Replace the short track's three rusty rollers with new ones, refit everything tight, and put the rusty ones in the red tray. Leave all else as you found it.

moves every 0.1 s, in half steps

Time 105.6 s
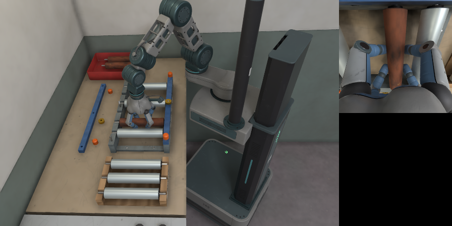C545 R458719456500600500426500433055t500463656i536500657m500537657r463500657e501610494

R500488500501498507500
R503478499501498516500
R503474499501500521500
R498478499500500518500
R483482499501500512500
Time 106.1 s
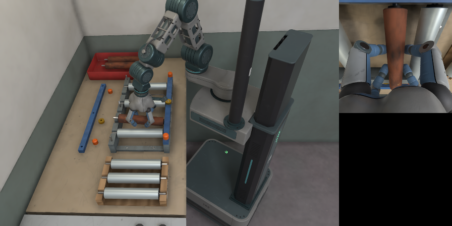C545 R457715456486599501427490432054t500463656i536500657m500537657r463500657e507608496

R471488502
R464488501
R466484502
R471466502
R478450505499500497500
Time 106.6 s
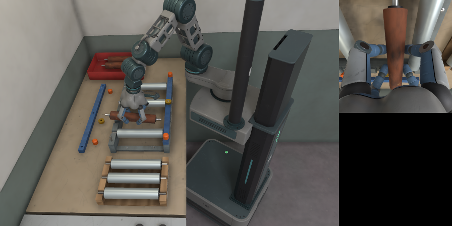C545 R449709456486599501427490433054t500463656i536500657m500537657r463500657e505608496

R495436520499500493500
R512434541500500487500
R518442564500500482500t500522491m501465483
R515454580500500482500
R499472597500500487500
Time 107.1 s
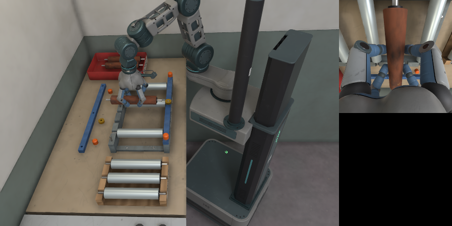C545 R451695471498600500426499432054t500463656i536500657m500537657r463500657e510605505

R479488605
R467498608500502496500
R462500608501502498500
R462500608
R463500606
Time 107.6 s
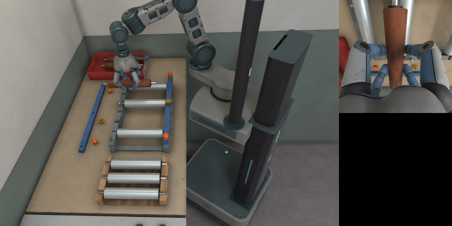C545 R443695499501600500426501433054t500463656i536500657m500537657r463500657e509606515

R463500606
R463500606
R463500606e477518540
R463500606
R463500606
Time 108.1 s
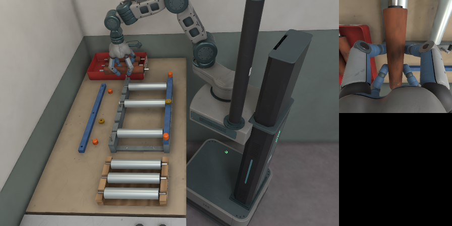C545 R433695528501600500426501433054t500463656i536500657m500537657r463500657e502610525

R461500606
R461500606
R463502606
R463508602
R465516596
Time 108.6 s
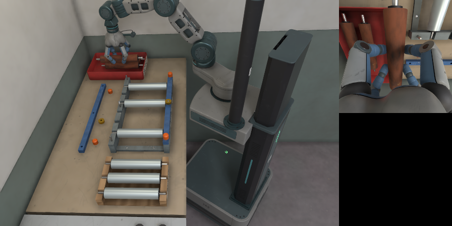C545 R423697556501600500426501433054t500463656i536500657m500537657r463500657e492618535

R471532579
R478544560
R483550541m501465482
R487546527
R494528513
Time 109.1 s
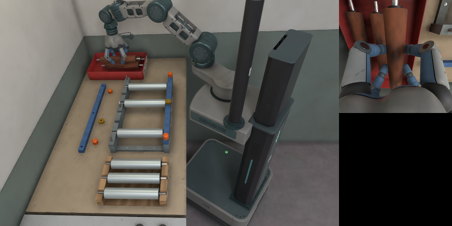C545 R418708569501600500426501433054t500463656i536500657m500537657r463500657e484628543

R498508504
hold
hold
hold
R500522500
R500548500500502500500t500522492m501465482
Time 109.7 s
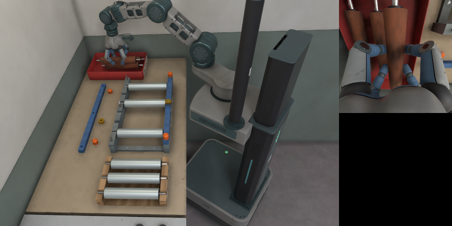C545 R418710569500600500426501433054t500463656i536500657m500537656r463500657e483629543

R500558500m501465482
R501550498m501465482
R501538498m501465482
R500532500m501465482
R502528501m501465482
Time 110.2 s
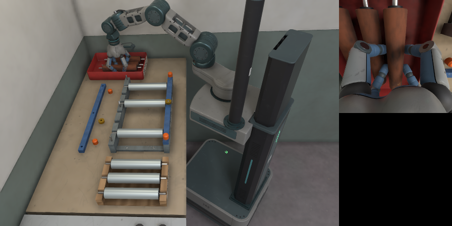C545 R418723569501600500425501434054t500463657i536500657m500537656r463500656e481633544

R502522501m501465482
R501508498m501465482
Rm502465482
R500498500m502465482
Rm502465482
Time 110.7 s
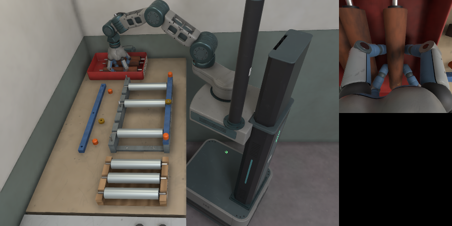C545 R418726569501600500425501434054t500463657i536500657m500537656r463500656e480634545

Rm502465482
R500500500m502465482
R500506500m502465482
R500506500m502465482
R501498498m502465482
Rm502465482
Rm502465482
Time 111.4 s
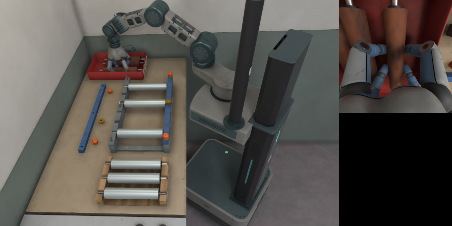C545 R418727569501600500425501434054t500463657i536500657m500537656r463500656e480634545

Rm502465482
Rm502465482
Rm502465482
R500500500t500512496i479500492m501479492r520500492
Rt500501500i498500500m500498500r502500500
Rt500498500i502500500m500502500r498500500
Rt500496500i504500500m500504500r496500500
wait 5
Ri502500500m500501500r499500500
Rt500499500
Rm500502500r498500500
Rt500499501m500501501r499500501
Rt500499501m500501501r499500501
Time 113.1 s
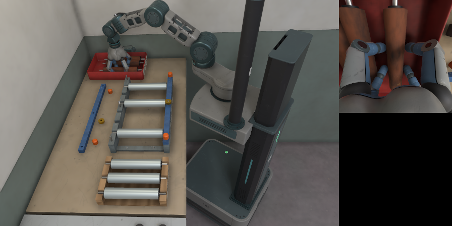C545 R418727569501600500425501434067t500457658i543500657m500543658r457500657e480635545

Ri501500500
R500498500
R500470500
R500436500
R500410500
R500400500
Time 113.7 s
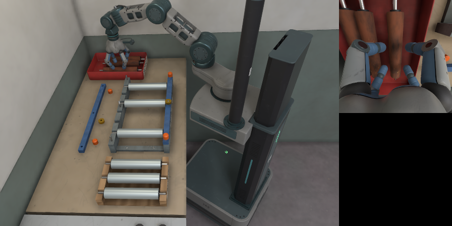C545 R418713569500600500425500434068t500457658i544500657m500543658r457500658e482630543

R502400492
R506406478t500499500i501500500m500501500r499500500
R513432444
R520460412
R524482394
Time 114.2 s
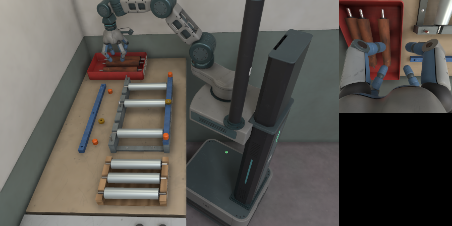C545 R421695555500600501425501434069t500456658i544500657m500544658r456500658e489620536

R525494390
R525500390
R524500388498498499500
R524500388
R526500388
